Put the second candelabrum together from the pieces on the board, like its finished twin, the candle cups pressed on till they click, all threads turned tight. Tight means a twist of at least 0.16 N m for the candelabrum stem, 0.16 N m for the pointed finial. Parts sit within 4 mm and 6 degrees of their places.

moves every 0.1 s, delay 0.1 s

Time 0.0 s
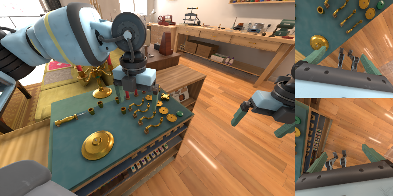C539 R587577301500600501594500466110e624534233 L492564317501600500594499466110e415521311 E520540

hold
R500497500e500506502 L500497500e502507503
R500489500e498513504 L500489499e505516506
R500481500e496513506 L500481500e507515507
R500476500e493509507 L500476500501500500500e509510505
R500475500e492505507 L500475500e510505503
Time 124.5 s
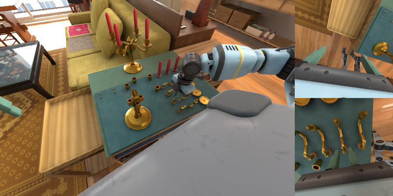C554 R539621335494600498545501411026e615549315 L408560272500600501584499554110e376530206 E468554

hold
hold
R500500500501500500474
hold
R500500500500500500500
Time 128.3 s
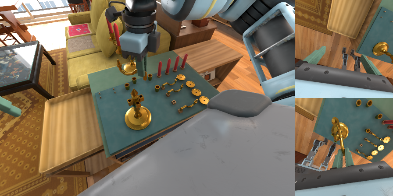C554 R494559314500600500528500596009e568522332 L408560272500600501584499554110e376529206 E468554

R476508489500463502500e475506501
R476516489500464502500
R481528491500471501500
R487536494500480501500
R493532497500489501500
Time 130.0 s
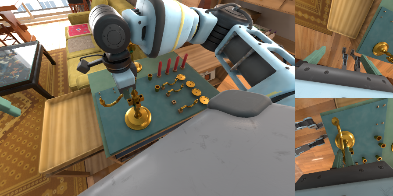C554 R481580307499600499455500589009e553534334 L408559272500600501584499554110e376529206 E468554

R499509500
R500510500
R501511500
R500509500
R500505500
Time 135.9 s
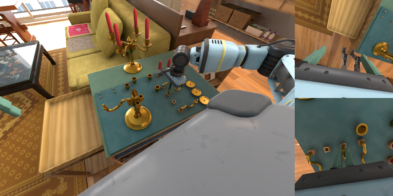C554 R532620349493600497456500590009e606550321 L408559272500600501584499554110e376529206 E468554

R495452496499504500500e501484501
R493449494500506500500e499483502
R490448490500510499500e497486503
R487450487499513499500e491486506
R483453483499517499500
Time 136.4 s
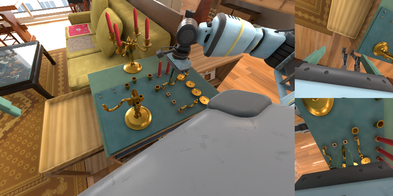C554 R529594346493600497465500594009e606543322 L408560272500600501584499554110e376529206 E468554

R480457479499521499500
R476462474500526499500
R472467470499530498500
R469473468499533498500e469483513
R467479466499535498500e465481512 Le501499499
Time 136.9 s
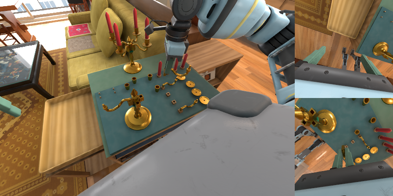C554 R518572333495600499507502600009e596535327 L408559272500600501584499554110e376529206 E468554

R466485464499537498500e461484511
R465491462499538498500e458484509
R465496462500538499500
R467502464500537499500
R473517471499530499500
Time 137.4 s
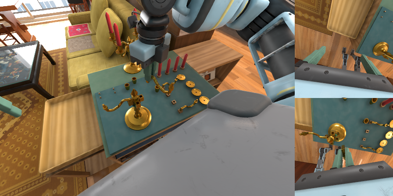C554 R500565313498600501569501573009e575526332 L408560272500600501584499554110e376530206 E468554

R481530479499522499500
R490529489499512500500
R497519496
R500511499500501500500
R500506500
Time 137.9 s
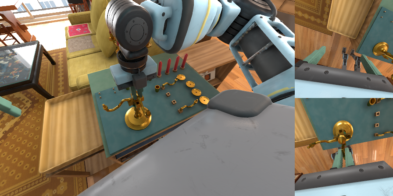C554 R491575304499600500589501546009e563529334 L408560272500600501584499554110e376529206 E468554

R500503500
R500502500
hold
hold
hold
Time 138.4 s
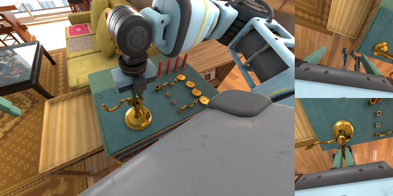C554 R491578304499600500589501545009e563530334 L408560272500600501584499554110e376530206 E468554

R500505500e501499500
R501511501
R501512501
R500510500499501500500
R500508500
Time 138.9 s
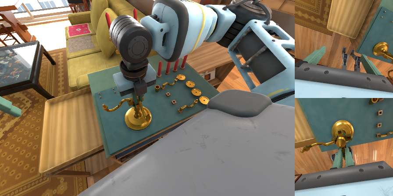C554 R491583304499600500589501545009e563531334 L408560272500600501584499554110e376530206 E468554

R500510500
R500510500
R500509500
R500505500
hold
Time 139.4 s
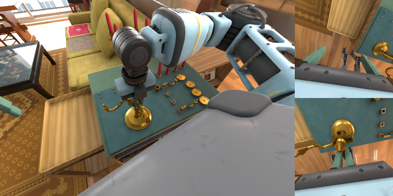C554 R491587304499600500590501545009e563534334 L408560272500600501584499554110e376530206 E468554

hold
R500502500500500499513
hold
hold
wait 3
R500490500
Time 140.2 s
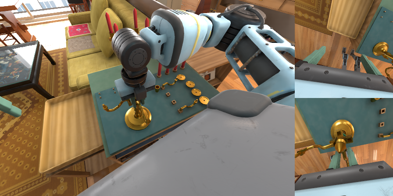C554 R491588304500600500590500544022e563534334 L408560272500600501584499554110e376530206 E468554

R501478501500499500500
R503465506500495501500
R507461513500490501500
R515468526500481501500e525489497
R522481537500472501500e532496496
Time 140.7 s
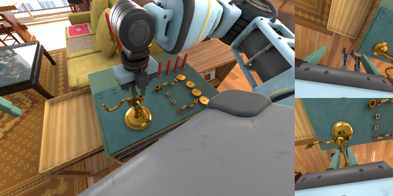C554 R493575307499600500586501551022e566529334 L408560272500600501584499554110e376530206 E468554

R526492544500467501500
R527498546501465502500
R527504546501464502500
R526506545501465501503
R526511544501465501500
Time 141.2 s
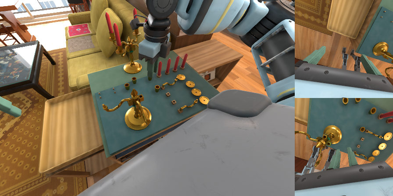C554 R505570329496600499543502590022e584531331 L408560272500600501584499554110e376530206 E468554

R525516543501466501500
R524522540501469502500e517508494
R522529537501471502500
R519536532501475501500
R516543527501478500500
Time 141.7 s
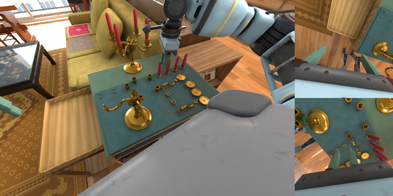C554 R518580352494600497484502599025e594537328 L408560272500600501584499554110e375530206 E468554

R513547520501483501500
R509549514501488501500
R506547509501493500500
R503543505501496500500e498512500
R501533502e497507501
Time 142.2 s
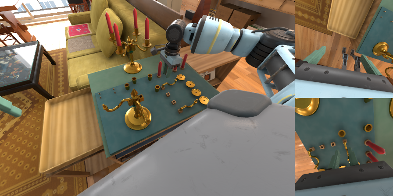C554 R524605362494600496457501590025e596547327 L408560272500600501584499554110e375530206 E468554

R500522501500499500500
R500512501
R500507500
R500504500
R500502500
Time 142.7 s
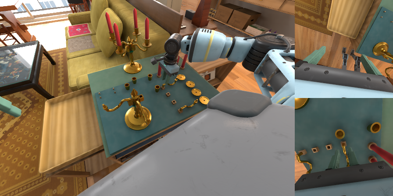C554 R525616363494600496455501589025e595549327 L408560272500600501584499554110e376529206 E468554

hold
hold
hold
R501508500501500501500
R501516500
R501518500
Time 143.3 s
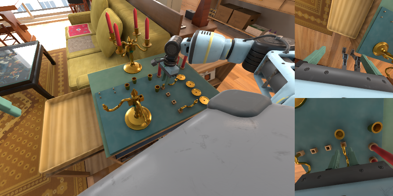C554 R525619363493600497455499589025e595550327 L408560272500600501584499554110e376530206 E468554

R500515500
R500509500
R500503500
hold
R500500500500500500475
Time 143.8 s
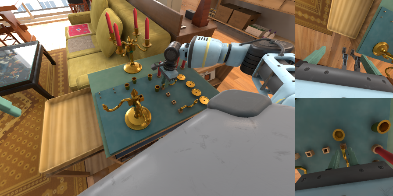C554 R525624363493600497455499589025e595552327 L408560272500600501584499554110e376530206 E468554

hold
hold
hold
hold
hold
R500491500
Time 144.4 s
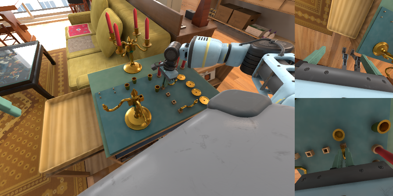C554 R525624363493600497455499590009e595552327 L408560272500600501584499554110e376530206 E468554

R499480499
R496469494
R492463487
R485463478500500499500
R480467470e494486504
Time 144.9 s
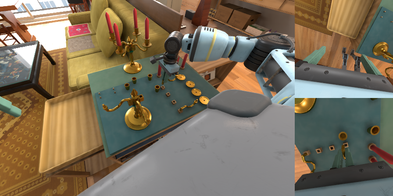C554 R522610359493600498456499590009e596549327 L408560272500600501584499554110e376530206 E468554

R477469466501499499500
R477470465501499498500
R477470465
R477470465500500499500
R477470465500500499500
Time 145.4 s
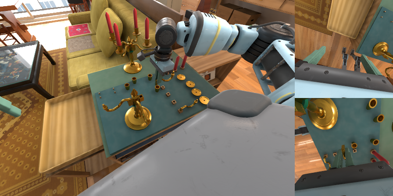C554 R511593340495600499455499589009e591543329 L408559272500600501584499554110e376529206 E468554

R477470464500500498500
R477470465e472483507
R477471465500500499500
R478475467500500499500
R481482470
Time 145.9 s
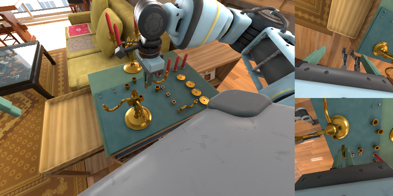C554 R499578321498600500455499589009e578536333 L408560272500600501584499554110e376530206 E468554

R488494481500500499500
R496507493
R500510499
R500507500
R500503500
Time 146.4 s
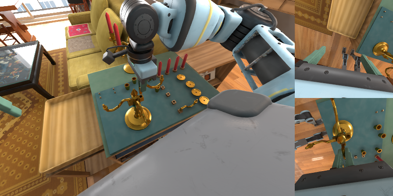C554 R495578314499600499455500589009e569534334 L408560272500600501584499554110e375530206 E468554

hold
R500500500
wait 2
R500506500501500500500
R500511499
R500512499501500499500
